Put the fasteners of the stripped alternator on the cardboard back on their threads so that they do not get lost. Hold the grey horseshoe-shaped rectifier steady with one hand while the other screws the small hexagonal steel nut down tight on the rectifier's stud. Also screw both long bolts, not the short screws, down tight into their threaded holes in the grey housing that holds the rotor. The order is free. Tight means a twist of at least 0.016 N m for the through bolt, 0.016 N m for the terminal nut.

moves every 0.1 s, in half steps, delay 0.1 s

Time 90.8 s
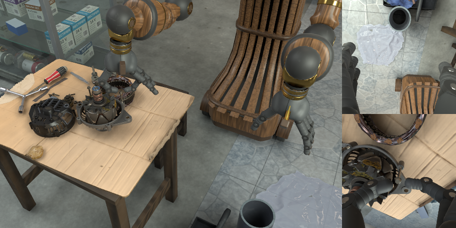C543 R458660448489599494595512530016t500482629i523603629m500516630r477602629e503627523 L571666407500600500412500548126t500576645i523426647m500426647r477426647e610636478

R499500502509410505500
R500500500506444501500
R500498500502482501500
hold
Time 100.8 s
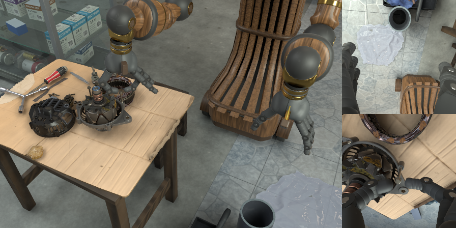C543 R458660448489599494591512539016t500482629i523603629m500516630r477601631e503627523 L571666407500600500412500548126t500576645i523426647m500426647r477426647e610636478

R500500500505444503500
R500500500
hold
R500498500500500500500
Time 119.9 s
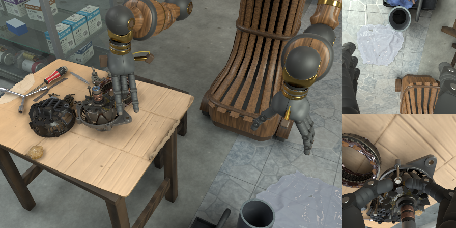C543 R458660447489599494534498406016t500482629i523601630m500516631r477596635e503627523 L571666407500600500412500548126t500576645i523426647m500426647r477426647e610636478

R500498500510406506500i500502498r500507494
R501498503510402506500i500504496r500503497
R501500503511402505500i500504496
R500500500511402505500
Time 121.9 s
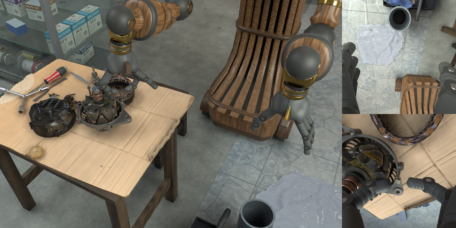C543 R458660448490599496591511540022t500480629i523600632m500519631r477603629e503626523 L571666407500600500412500548126t500576645i523426647m500426647r477426647e610636478

R500500500494576494500
R500500500494576494500
R500500500494578494500
R500500500496576495500
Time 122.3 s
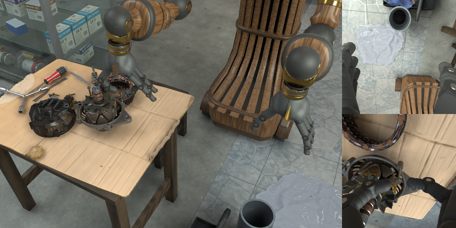C543 R458660447492600497598507481022t500479629i523600632m500519631r477603629e502626522 L571666407500600500412500548126t500576645i523426647m500426647r477426647e610636478

R500500500495564497500
R500500500497548498500t500506500i500503497m500495500
R500500500498528499500
Rt500506500m500495500
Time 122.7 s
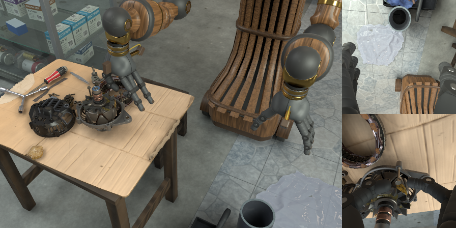C543 R458661447493600497577503437020t500480629i523600632m500518631r477603629e501625522 L571666407500600500412500548126t500576645i523426647m500426647r477426647e610636478

Ri500503497m500494500
Rt500503500m500495500
Rt500503500m500494500
Rt500504499m500494499
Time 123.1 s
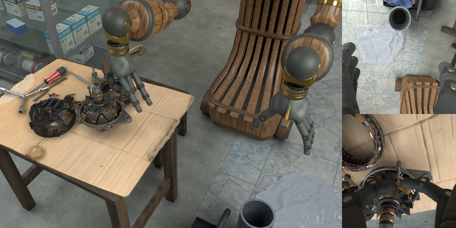C543 R458661447493600497575503434008t500486630i523599632m500511631r477603629e501625522 L571666407500600500412500548126t500576645i523426647m500426647r477426647e610636478

Rt500500499m500497499
Rt500503497i500503498m500494496r500498502
Ri500502499r500496503
R499498502498502499500t500504498i500500499r500495504
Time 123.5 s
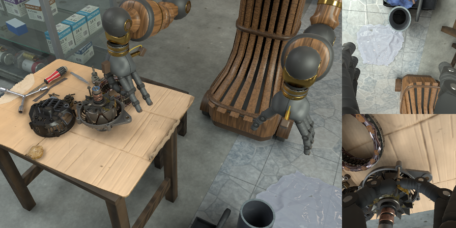C543 R458661447493600497575503434005t500487629i523600632m500509631r477602630e501625522 L571667407500600500412500548126t500576645i523426647m500426647r477426647e610636478

R499498502498518499500i500499501m500494497r500496503
R500498500498536499500r500497502
R500498500497544498500i500501499
R500498500497546498500
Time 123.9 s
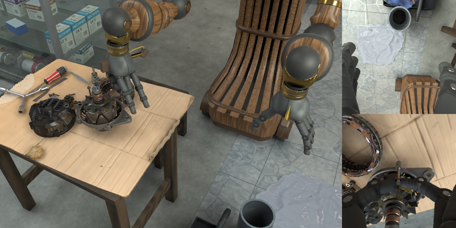C543 R458661447494600497561502421005t500487629i523598633m500509631r477596634e501625522 L571666407500600500412500548126t500576645i523426647m500426647r477426647e610636478

R497500501498546499500
R498500499498544499500i500498501m500492495r500499501
R500498500496544500500t500504498i500496503r500498502
R500498500496542500500i500494504m500491494r500497503
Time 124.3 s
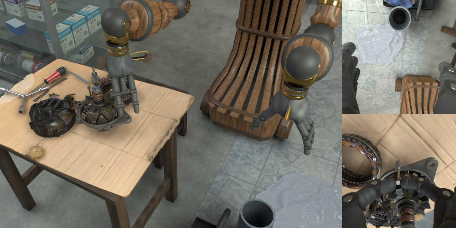C543 R458661447493600497530499405004t500487629i523597634m500509631r477595634e501625522 L571666407500600500412500548126t500576645i523426647m500426647r477426647e610636478

R500498500498526499500t500505497i500493505m500490494r500495503
Rt500505498m500491495r500494504
Rt500503498i500498501m500493496r500498501
Ri500502499r500502499
Ri500503498r500503498
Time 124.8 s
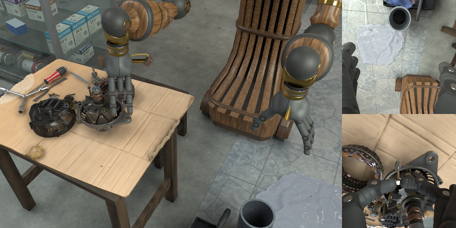C543 R458661447494600497515498401004t500487629i523592638m500509632r477591638e501625522 L571667407500600500412500548126t500576645i523426647m500426647r477426647e610636478

Ri500503498r500503498
Ri500502498r500503498
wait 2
Rt500502499m500496498
Rt500501500i500499501m500499500r500499501
Rt500498500i500499501m500502500
Rt500497500m500503500
Rt500495500m500504500
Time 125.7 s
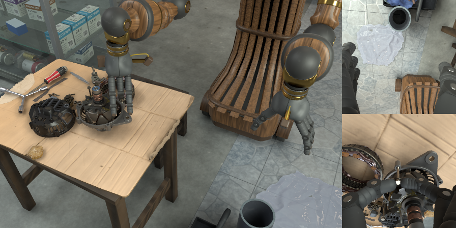C543 R458661447493600497515498401006t500486629i523593636m500510632r477594636e501625522 L571666407500600500412500548126t500576645i523426647m500426647r477426647e610636478

Rt500492500i500503498m500509500r500502498
Rt500495500i500506496m500508499r500505496
Ri500507495r500507494
Ri500505496m500502499r500506495
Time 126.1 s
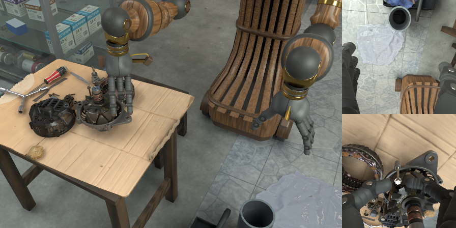C543 R458661447493600497515498401020t500480629i523598633m500518631r477597634e501625522 L571666407500600500412500548126t500576645i523426647m500426647r477426647e610636478

Ri500503497r500504496
R502490501
R502476501i500502498r500502499
R500468500i500504496
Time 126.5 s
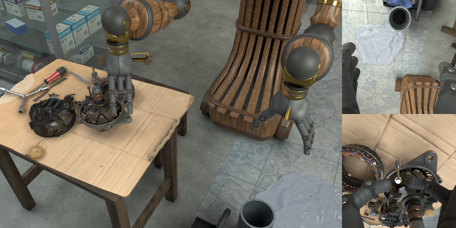C543 R458659447493600497515498401022t500479629i523599632m500519631r477601630e501625522 L571667407500600500412500548126t500576645i523426647m500426647r477426647e610636478

R500466500i500504496
R499474502
R500486500
R500496500
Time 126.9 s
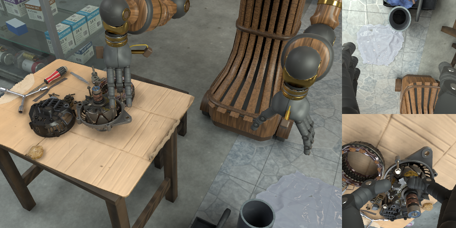C543 R458653447493600497515498401022t500479629i523600632m500519631r477603629e500623520 L571666407500600500412500548126t500576645i523426647m500426647r477426647e610636478

hold
hold
R493488512490508501500t500502499i500503497m500498499
R483478524483518501500t500505498i500501499m500492497r500498502
R465480530484524499500t500502499i500503497m500498499r500499500
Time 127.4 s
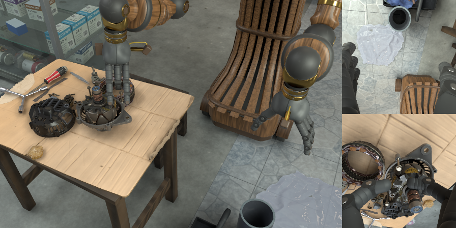C543 R456651449493599492511493401020t500480629i523599632m500518630r477603629e499624522 L571667407500600500412500548126t500576645i523426647m500426647r477426647e610636478

R447486529487526499500t500505498i500501499m500492497r500498502
R439494526492526498500t500500499i500504496m500499501r500501499
R437500522496526495500t500503498i500502498m500494498r500500499
R438502516498526492500t500499501i500506494m500504502r500503497
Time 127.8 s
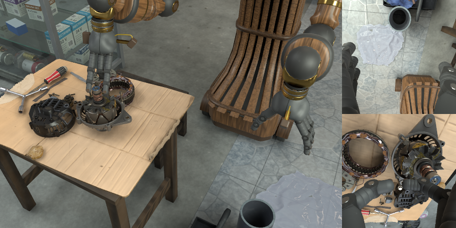C543 R445649455492599486491485402011t500483627i523598633m500512629r477600632e491626530 L571666407500600500412500548126t500576645i523426647m500426647r477426647e610636478

R444506510500526488500t500499502m500504502r500504496
R458514500502524485500i500507494r500504496
R469518490503520483500i500504496r500504496
R477516488503518483500i500504496
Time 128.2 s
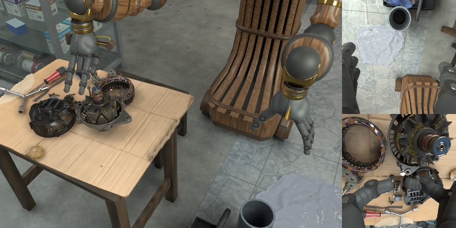C543 R434652456499599488471488405014t500483629i523601631m500515630r477599633e481621531 L571666407500600500412500548126t500576645i523426647m500426647r477426647e610636478

R485512491504514486500i500501499r500504496
R493506496502508492500
hold
R500500500500500500500
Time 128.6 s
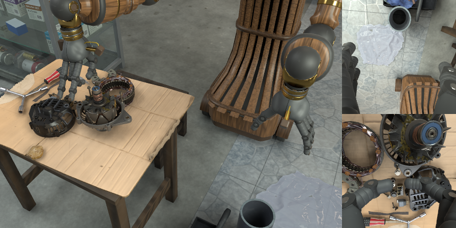C543 R431654454507599490462493408015t500482629i523603629m500515630r477598633e477614527 L571667407500600500412500548126t500576645i523426647m500426647r477426647e610636478

Rr500504496
hold
hold
hold
R503510499r500504496
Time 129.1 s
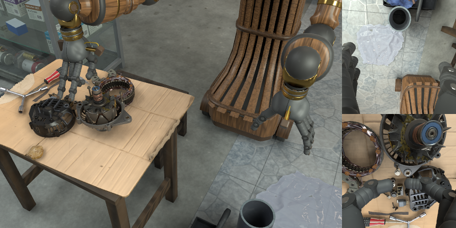C543 R431654454507599490462493408015t500482629i523603629m500515630r477598633e477614527 L571666407500600500412500548126t500576645i523426647m500426647r477426647e610636478

R504520498
R504524498
R503522499r500506494
R503512499
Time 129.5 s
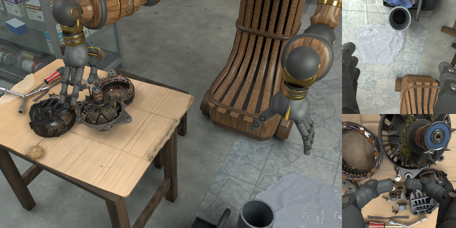C543 R432658453507599490462494408015t500482629i523603629m500515630r477598633e478615527 L571667407500600500412500548126t500576645i523426647m500426647r477426647e610636478

R500502500r500504496
Rr500504496
hold
Rr500504496
hold
R500498500t500504500m500496500
Rt500505500m500495500
Rt500505500
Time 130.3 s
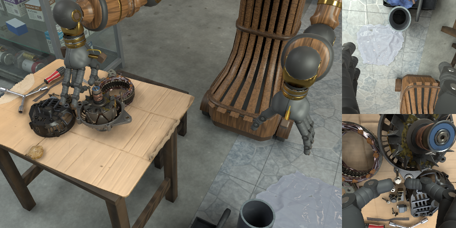C543 R432659453507599490462493408014t500483629i523603629m500515630r477598633e478615527 L571666407500600500412500548126t500576645i523426647m500426647r477426647e610636478

R500498500500498500500t500504500m500495500
Rt500504500m500495500
Rt500504500m500495500
Rt500499499m500498500
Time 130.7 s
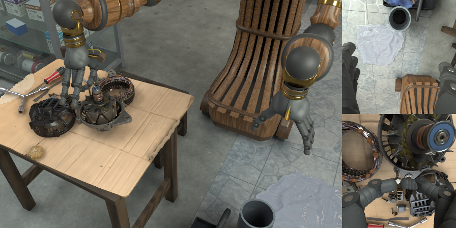C543 R432659453507599490463493407003t500488629i523603629m500509630r477598633e478615527 L571666407500600500412500548126t500576645i523426647m500426647r477426647e610636478

Rt500501498i500498501m500496497r500504497
Rt500504497i500495504m500493495r500501499
Rt500506496i500494505m500491494r500497503
R502500501500508500500i500494505r500494505
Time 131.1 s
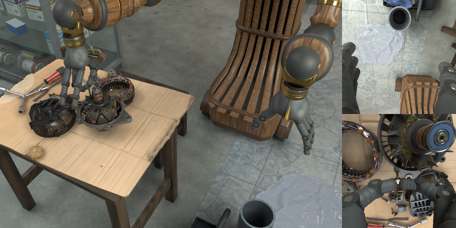C543 R432659453507599490463493407002t500488629i523600631m500508631r477600632e478615527 L571667407500600500412500548126t500576645i523426647m500426647r477426647e610636478

R499500502502544497500t500507496i500494505m500490493r500494505
R499500502505582491500i500493505r500494505
R499500502508598491500i500493504r500495504
R499500502508600491500i500493504
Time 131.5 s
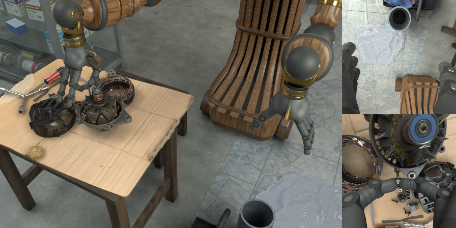C543 R432659453507599490434497425002t500488629i523593637m500508631r477593637e478615527 L571666407500600500412500548126t500576645i523426647m500426647r477426647e610636478

R499498502506600490500i500493504m500490494r500498502
R499498502506602490500i500493504
R501500503506602490500i500493504
R502498501506600490500i500494503r500498501
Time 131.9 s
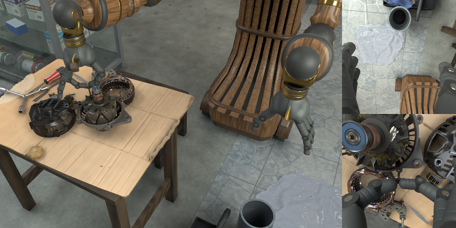C543 R432659454507599490400506493002t500488629i523584642m500508630r477588640e478615527 L571667407500600500412500548126t500576645i523426647m500426647r477426647e610636478

R502498501506600490500
R500500500506602490500i500497501r500497502
R502498501506602490500r500497502
R502498501506600490500
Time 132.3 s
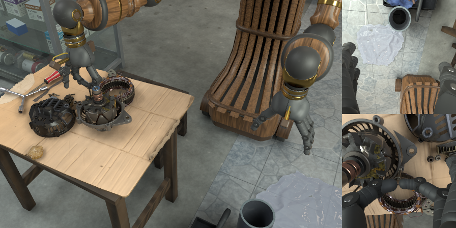C543 R432659454507599490425512565002t500488630i523578645m500508630r477587641e478616528 L571666407500600500412500548126t500576645i523426647m500426647r477426647e610636478

R502500501506600490500r500499500
R502498501506600490500
R503498499507600488500
R501498498506594490500r500497501
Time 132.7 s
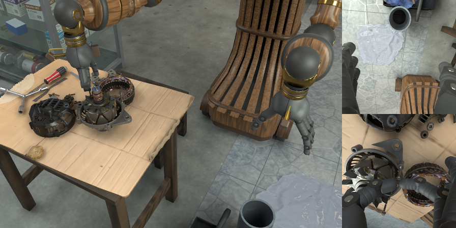C543 R432659454507599489493511599002t500488630i523577645m500508630r477584643e478616528 L571666407500600500412500548126t500576645i523426647m500426647r477426647e610636478

R500498500506558494500
R500500500503520499500t500505497m500492496
Rt500502499m500497499r500501500
Rt500499500m500501500r500503499
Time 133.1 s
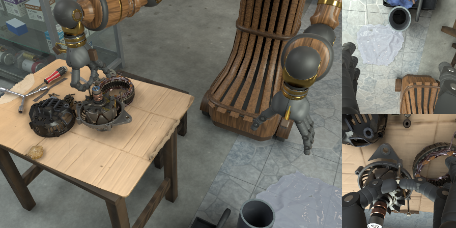C543 R432659454506599490538507592002t500488629i523577645m500508631r477581643e479616528 L571666407500600500412500548126t500576645i523426647m500426647r477426647e610636478

Rt500498500m500502500
Rt500496500m500504500
R502498501t500494500i500509495m500508500r500507496
Ri500517491r500511493
Ri500517491r500511493
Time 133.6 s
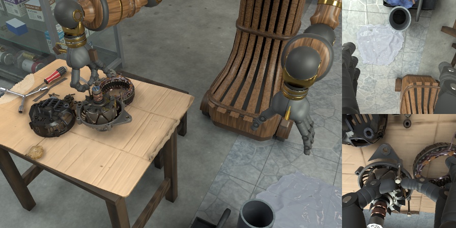C543 R432659454506599490538507592009t500485630i523579644m500512631r477586642e479616528 L571667407500600500412500548126t500576645i523426647m500426647r477426647e610636478

Ri500512492r500508494
Ri500509493r500506495
R500500500498492499500i500507494
R500500500496456502500
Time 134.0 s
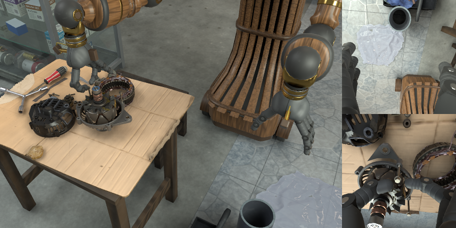C543 R432659454506599490538507592016t500482629i523597634m500516631r477596635e479616528 L571667407500600500412500548126t500576645i523426647m500426647r477426647e610636478

R497498501495420509500r500504497
R497498501494404510500t500501500
R500498500494400510500i500501499r500504496
R500498500493398512500r500503497
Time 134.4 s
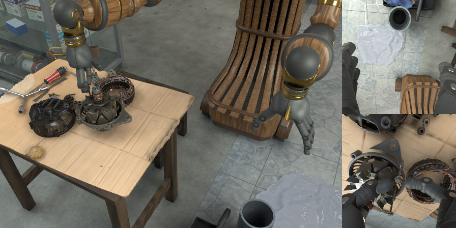C543 R432659454507599490487511599017t500482629i523602630m500516631r477600632e478616528 L571666407500600500412500548126t500576645i523426647m500426647r477426647e610636478

R500498500491398511500
R500500500494400510500
R498500499494400510500
R500500500494398510500
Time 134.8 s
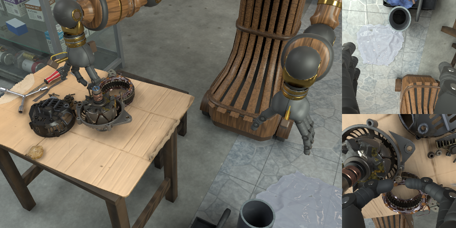C543 R432659454507599490420511560016t500483629i523603629m500516631r477602629e478616528 L571666407500600500412500548126t500576645i523426647m500426647r477426647e610636478

R500498500494398510500
R501498498492400509500
R501498498492400509500
R500498500494400510500
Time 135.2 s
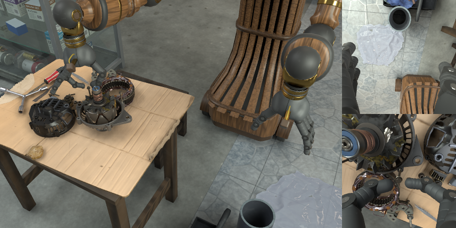C543 R432659454507599490401505486016t500483629i523603629m500516631r477602629e478615527 L571666407500600500412500548126t500576645i523426647m500426647r477426647e610636478

R500498500494398510500
R500500500494398510500
R500500500492406509500
R501498498494442506500
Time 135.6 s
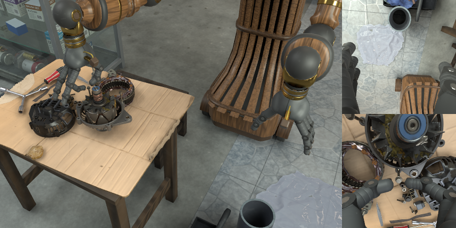C543 R432659454507599491440496420016t500483629i523603629m500516631r477602629e478615527 L571666407500600500412500548126t500576645i523426647m500426647r477426647e610636478

hold
hold
hold
R501500503
R501500503502502501500t500504500m500496500
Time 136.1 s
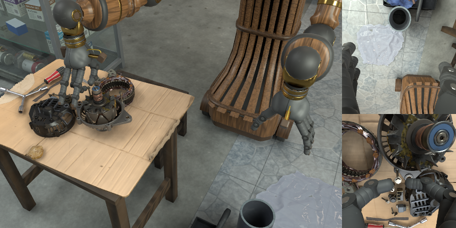C543 R432659453507599490462493408016t500483629i523603629m500516631r477602629e478615527 L571666407500600500412500548126t500576645i523426647m500426647r477426647e610636478

Rt500505500m500495500
R500500500m500495500
Rt500504500m500495500
Rt500504500m500495500
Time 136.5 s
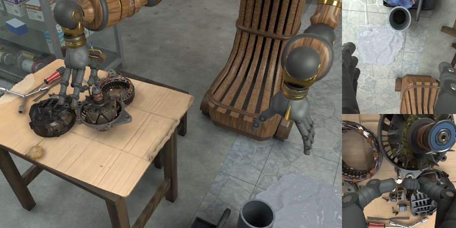C543 R432660454506599490462494408008t500486629i523603629m500512631r477602629e479615527 L571667407500600500412500548126t500576645i523426647m500426647r477426647e610636478

Rm500495500
Rt500504500m500499500
Rt500501498i500499501m500497498r500499501
R500500500501506498500t500502497i500495504m500494496r500495504
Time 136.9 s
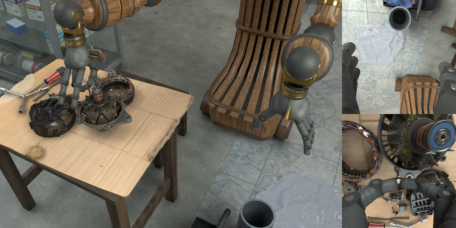C543 R432659454506599490462493408002t500489630i523603629m500509632r477602629e479615527 L571666407500600500412500548126t500576645i523426647m500426647r477426647e610636478

R500500500503542495500i500494505r500494505
R500500500505582491500t500504497i500494505m500492496r500494505
R499500502506598490500i500494505r500494505
R499500502506600490500t500506497i500494505m500492496r500493505
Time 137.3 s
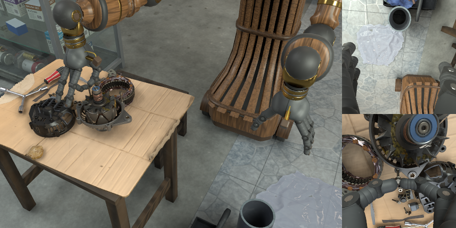C543 R432660454507599491434497425002t500489629i523597634m500508631r477597634e478615527 L571667407500600500412500548126t500576645i523426647m500426647r477426647e610636478

R499500502508602491500i500493505m500491495r500493505
R501500503508602491500t500507496m500490494r500494504
R501500503506600490500r500494504
R501500503506600490500i500496502r500495503
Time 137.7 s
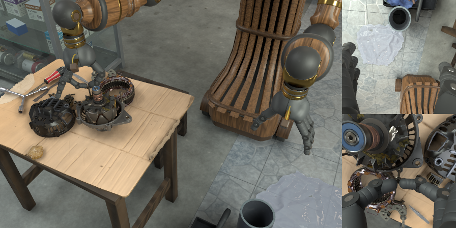C543 R432660454507599491400506493002t500488629i523590639m500508631r477589639e478615527 L571667407500600500412500548126t500576645i523426647m500426647r477426647e610636478

R500500500508602491500i500495503r500496502
R500500500508602491500i500495503r500497502
R502500501505600491500i500495503m500490494r500497502
R502500501506600490500
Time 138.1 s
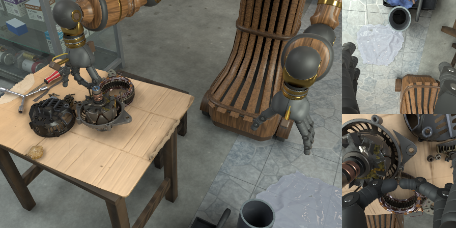C543 R432660454507599491425511565002t500488630i523585642m500508630r477584643e478615527 L571666407500600500412500548126t500576645i523426647m500426647r477426647e610636478

R502500501506602490500r500499500
R500498500508602491500
R502498501508600491500
R502500501506594490500r500498501
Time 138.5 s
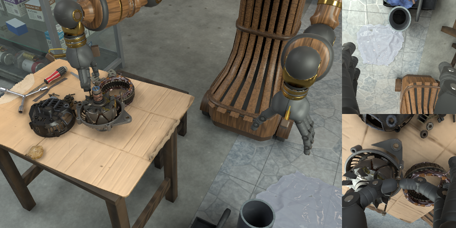C543 R432660454507599490494510599002t500488630i523582644m500508630r477582644e479616528 L571667407500600500412500548126t500576645i523426647m500426647r477426647e610636478

R500500500504558493500
Rt500506497m500492496
R500500500500502500500t500502499m500497499r500501500
Rt500499500m500501500r500502499
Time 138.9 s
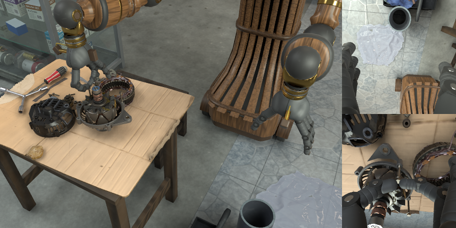C543 R432660454507599491538506592002t500489630i523582644m500508631r477580644e478616527 L571666407500600500412500548126t500576645i523426647m500426647r477426647e610636478

Rt500497500m500502500
Rt500496500m500504500
Rt500495500m500505500
Rt500495500i500510494m500506500r500510494
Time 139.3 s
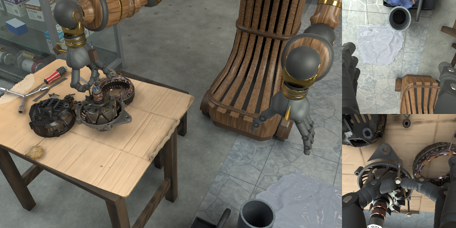C543 R432660454507599490538506592007t500486630i523582644m500511631r477582644e479616528 L571667407500600500412500548126t500576645i523426647m500426647r477426647e610636478

Ri500515490r500513492
Rt500498499i500515490r500513491
Ri500511492r500511492
R500498500499494502500i500507494r500508493
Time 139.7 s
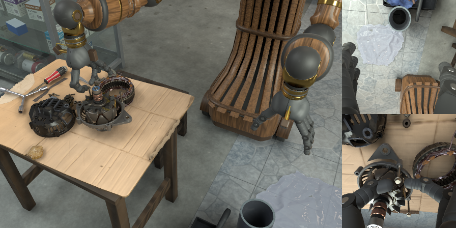C543 R432660454507599490538506592016t500482629i523597634m500515631r477595635e479616528 L571666407500600500412500548126t500576645i523426647m500426647r477426647e610636478

R499498502497458505500i500504496
R499500502495418509500i500503497r500502498
R500500500495402509500r500502498
R500498500494400510500
